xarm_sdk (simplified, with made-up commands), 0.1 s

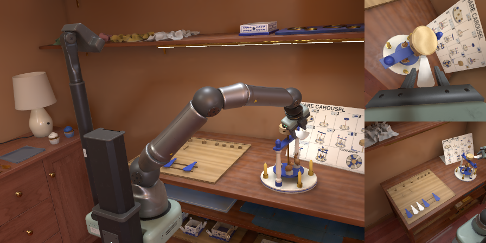R 533 -443 1049, 58 1 -81, 70 -51 49, 47. Camera -850 -786 1594, 79 53 -32, 52 -85 -10
arm.set_servo_cartesian([532.7, -442.9, 1049.5, 148.7, -17.7, 64.6])
arm.set_gripper_position(363)

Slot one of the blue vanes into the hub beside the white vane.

arm.set_servo_cartesian([525.6, -442.1, 1073.5, 148.8, -17.6, 64.6])
